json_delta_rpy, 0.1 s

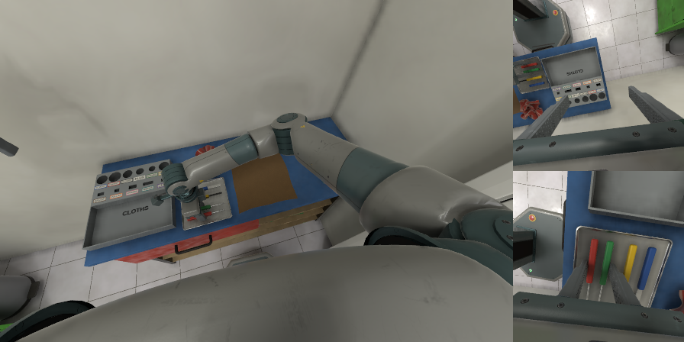R 402 148 796, 0 0 -100, 100 7 0, 47. L 484 543 1169, 0 0 -100, 0 100 0, 128. Base. Head -12 58. Camera 122 -11 1487, 51 -11 -85, -21 -98 0

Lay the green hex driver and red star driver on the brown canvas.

{"right": {"position": {"x": 0.4, "y": -0.1, "z": 0.0}, "grip": 0.32}}
